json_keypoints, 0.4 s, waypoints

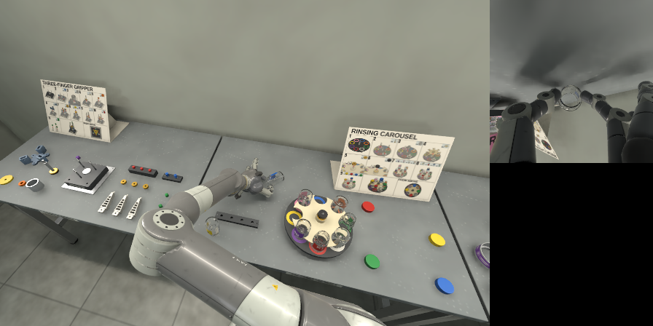R 631 231 31, 61 -44 -66, 68 71 16, 34, tips 0 -31 176, 30 119 162, 0 27 178, -30 119 161. Base. Camera 16 177 854, 64 17 -75, 25 -97 0
{"arm": {"points": [557.0, 283.6, 109.7, 612.0, 211.7, 26.4, 649.2, 250.4, 35.3], "thumb": [0.0, -30.8, 175.6], "index": [30.3, 118.8, 161.9], "middle": [0.0, 26.9, 178.0], "ring": [-30.3, 119.1, 161.5]}, "base": [0.0, 0.0, 0.000]}

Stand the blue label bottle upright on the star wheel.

{"arm": {"points": [561.9, 270.4, 158.6, 614.0, 208.3, 68.0, 642.4, 234.9, 74.7], "thumb": [0.0, -9.9, 167.9], "index": [30.3, 106.3, 170.2], "middle": [0.0, -5.2, 164.3], "ring": [-30.3, 106.6, 169.8]}}
